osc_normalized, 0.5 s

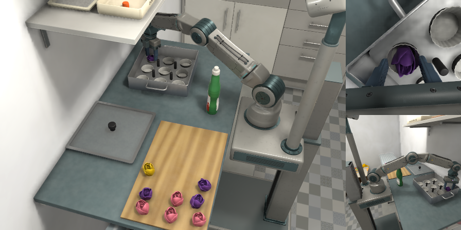R 687 -289 1019, 0 -1 -100, -86 51 0, 56. Base. Camera 157 1192 2118, 19 -68 -70, -96 -26 0

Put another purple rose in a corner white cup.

[-0.065, 0.095, 0.299, 0.000, 0.000, 0.000, -0.02, 0.000, 0.000, 0.000]
